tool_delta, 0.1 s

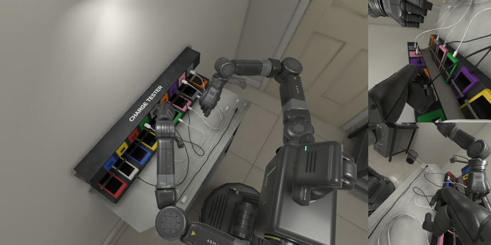R 115 887 540, 0 100 -1, -56 -1 -83, 11, tips 17 29 106, 18 65 108, 7 44 74, -10 41 66, -21 40 59. L -123 865 509, -58 71 39, -56 0 -83, 0, tips 20 -37 105, 20 -54 106, 7 -44 66, -9 -40 59, -21 -40 54. Base. Camera 1049, -1 88 48, 100 1 0

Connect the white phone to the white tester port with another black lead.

R499500500500500500501t500500500i500500500m500500500l500500500 L497502502500500500500t498497500i499502500m500500499r499499499l500500499 B500500500
